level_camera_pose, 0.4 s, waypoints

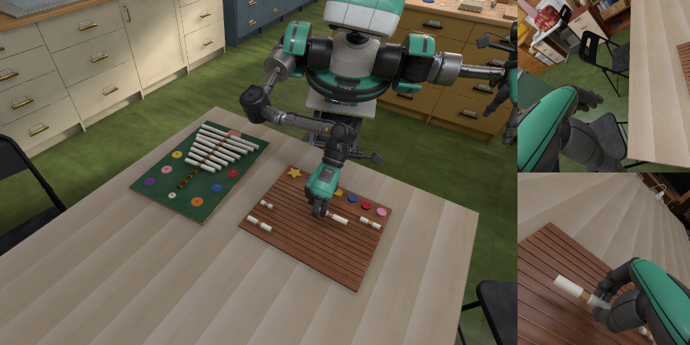R 192 684 548, 0 100 -2, -52 -2 -85, 10, tips 14 33 124, 24 58 126, 6 59 125, -10 41 57, -21 41 52. L 602 442 625, 0 100 0, 8 0 100, 96, tips 15 12 123, 21 -106 124, 4 -106 125, -13 -107 122, -28 -104 102. Base. Camera 760, 1 70 71, 100 -2 0
R548671387500600498448498415010t500500500i500500500m500500500r500500500l500500500 L651611406500600500508500600096t500500500i500500500m500500500r500500500l500500500 B500500500

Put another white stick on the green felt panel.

R525669399504600504450506414000t502515495i498491497m500494497r500501499l500501499 L650610406500600500508500600096
